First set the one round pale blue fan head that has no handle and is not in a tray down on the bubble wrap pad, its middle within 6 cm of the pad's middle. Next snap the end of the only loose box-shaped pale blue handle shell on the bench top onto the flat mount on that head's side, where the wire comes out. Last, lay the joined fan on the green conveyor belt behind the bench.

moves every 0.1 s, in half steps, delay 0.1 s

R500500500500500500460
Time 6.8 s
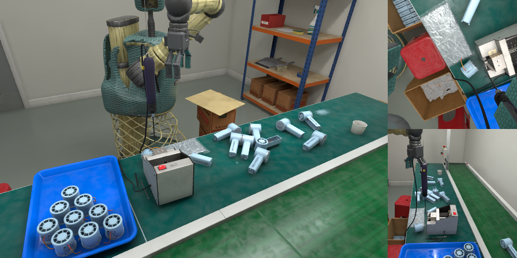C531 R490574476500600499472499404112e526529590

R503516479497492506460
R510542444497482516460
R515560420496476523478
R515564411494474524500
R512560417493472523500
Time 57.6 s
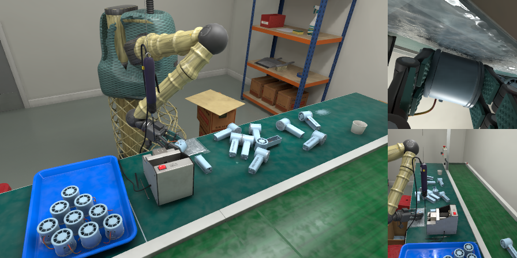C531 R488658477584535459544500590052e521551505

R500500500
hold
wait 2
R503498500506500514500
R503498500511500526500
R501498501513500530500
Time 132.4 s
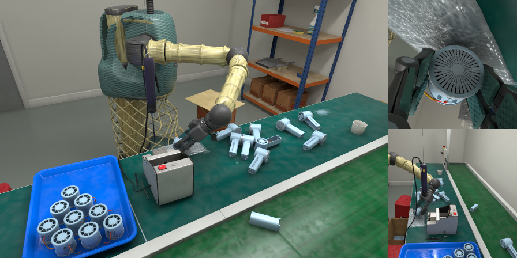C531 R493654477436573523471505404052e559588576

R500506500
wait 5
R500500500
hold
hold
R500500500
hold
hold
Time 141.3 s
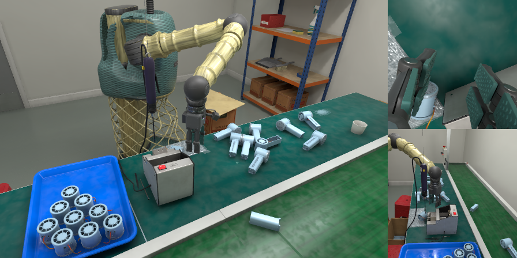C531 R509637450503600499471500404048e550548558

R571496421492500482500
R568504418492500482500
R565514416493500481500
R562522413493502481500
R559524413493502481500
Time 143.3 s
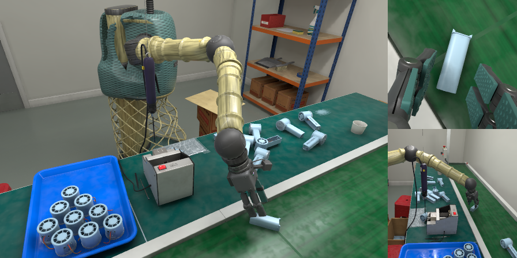C531 R555648388544589485469500405056e529562510

R451466593498500520500
R450466598498500523500
R450468595498502523500e546480592
R447472592501502523500e543488593
R445476591501500523500e537490590
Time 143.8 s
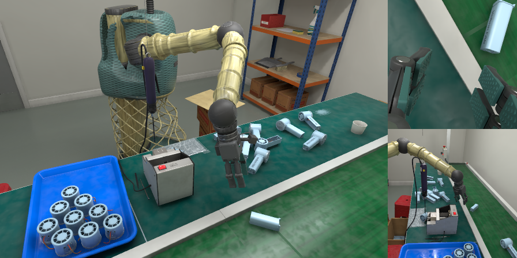C531 R541640412527595483469492405058e542553533

R445474591500500524500
R441478590500500524500
R435486587501502523500
R429498582501502523500
R424502579501500523500
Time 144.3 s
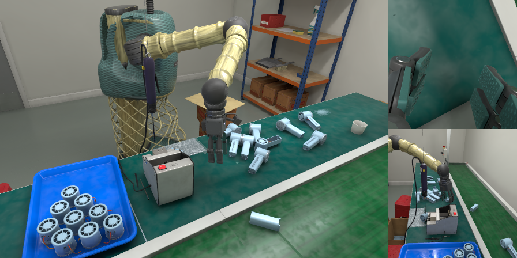C531 R525635436508598482470485406058e550551556

R424504579501500523500
R422504581500502521500
R424504579498502523500
R422502578500500524500
R422502578501500523500
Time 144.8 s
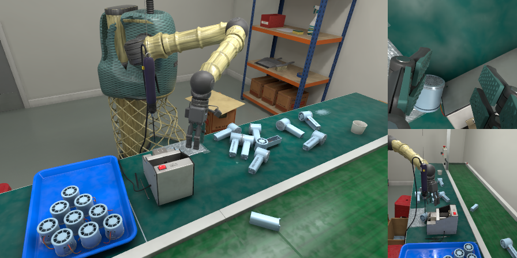C531 R504636457489597480473478406058e555554574

R423504574500502521500
R428506556500502518500
R434508535501500514500e506526511
R448508510
R466508496502502504500
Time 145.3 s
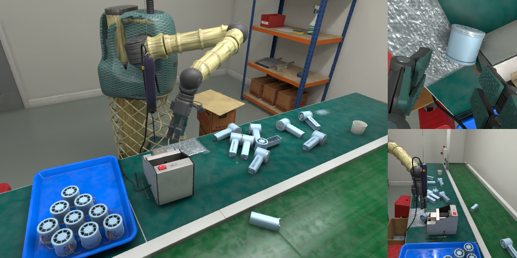C531 R485638471475595480476474406058e557560585

R483504495
hold
hold
R497514497500498500500
R491532492
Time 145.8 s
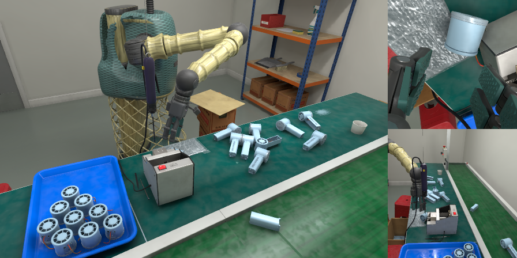C531 R482639470474595481476474406058e557561582

R490540491499498501500
R490536491499496501500
R493528493
R496518496
R499508499
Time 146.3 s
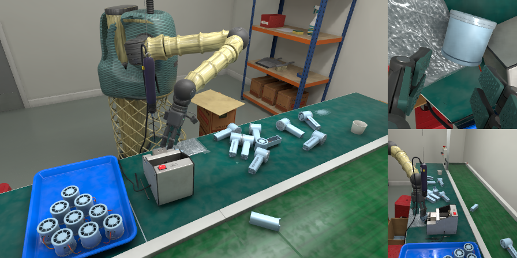C531 R480648467473594480478474406058e557565577

hold
hold
R497508500
R494516497
R494516497
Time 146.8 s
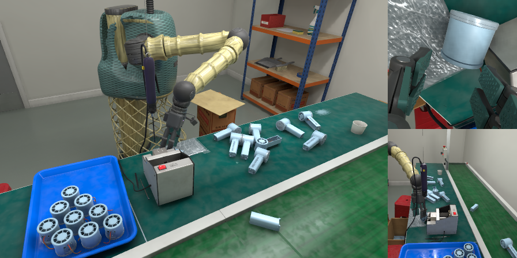C531 R479650467474594480478474406058e558566576

R497512497
R499506501
hold
R500498506
R502496510
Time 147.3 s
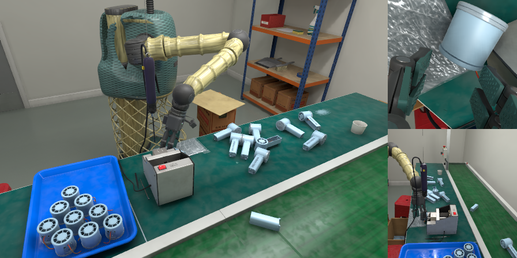C531 R479652467474594480478474406058e558567575

R502494513
R502492513
R504492514504500498500
R505490515510500498500
R504490517513500498500
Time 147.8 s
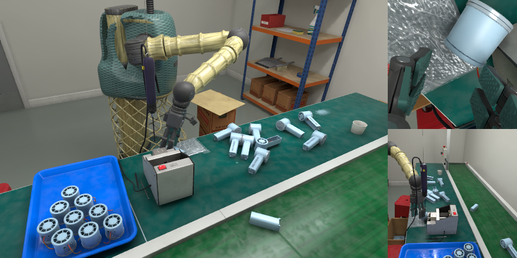C531 R480651471474595482478476405058e558566578

R502490515513500498500
R505492515514500499500
R505492515516502501500
R505492515516502503500
R504492517516500503500
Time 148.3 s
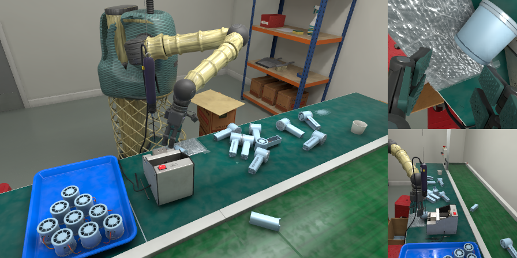C531 R481648475474597494477488403058e557561576

R505492515513500504500
R504494514510500504500
R503496511510500504500
R503498508509500502500
hold
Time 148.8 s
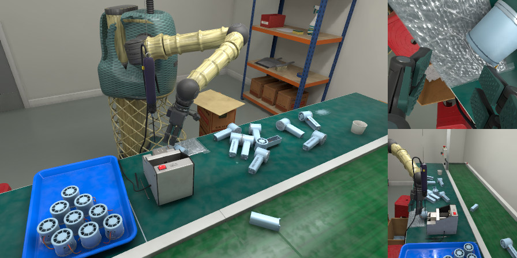C531 R482647478471596504478498403058e556561575

hold
hold
hold
hold
hold
R501498501500512503504
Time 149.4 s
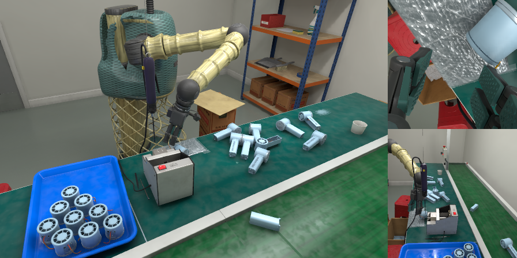C531 R482647478471596506478499403058e556560575

R506498503500524506500
R508500500500528506500
R508500497500530506500
R508500491499528507500
R511502488497526506500
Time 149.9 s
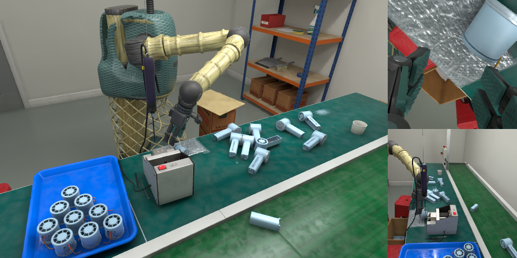C531 R484647478469594512459498409062e557564573

R518504483496522502500
R523506478493518496500
R528508474488512492500
R531508474485506489500
R526508480488502489500
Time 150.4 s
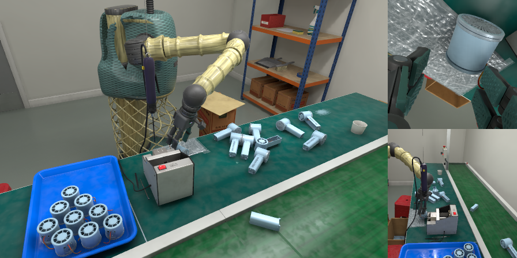C531 R489648473472595512442493418062e557567570

R519504485490500491500
R511502491
hold
hold
hold
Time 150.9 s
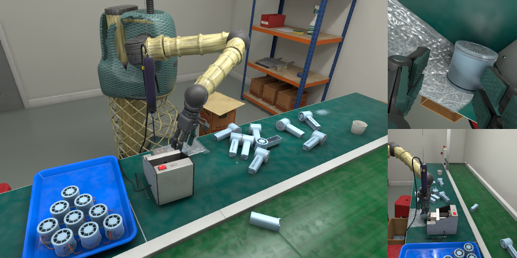C531 R493649469477597505441491420062e557566571

R499502501498498496500
R497504503497496495500
R500504506497498495500
R505502510497498495500
R506500511497498492500
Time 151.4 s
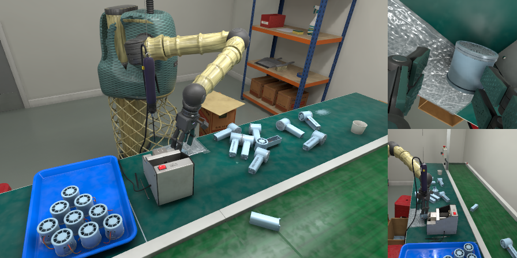C531 R493649470480598503442491419063e557565572

R508500512497500489500
R508500512497500489500
R509500514497498489500
R509500516497498489500
R509502516497500489500
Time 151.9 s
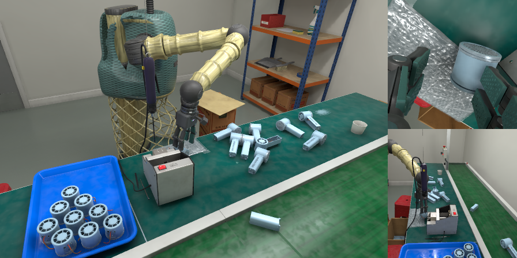C531 R495649473489599499442493419062e556561575

R509502516498500493500
R511502515501500496500e501500511
hold
R503504503
hold
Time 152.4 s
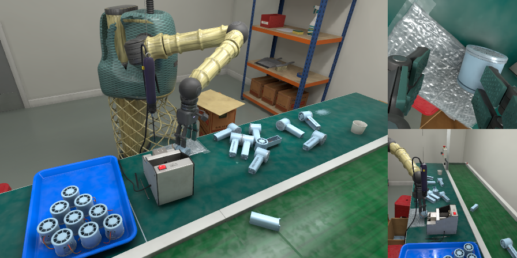C531 R497649477494600497442494419062e556559578

hold
R504504504
R508504509503498497500
R511504515
R511504515503500497500
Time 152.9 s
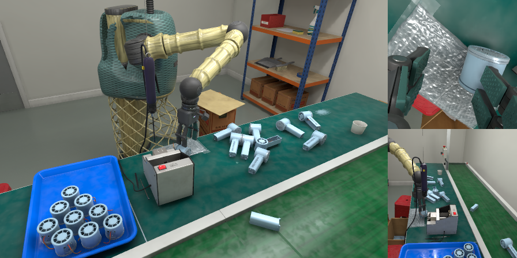C531 R498649478495600498442495418062e556559579

R511504515503500497500
R511504515503500497500
R511506515503500497500
R511506512504500498500
R509506511504500498500
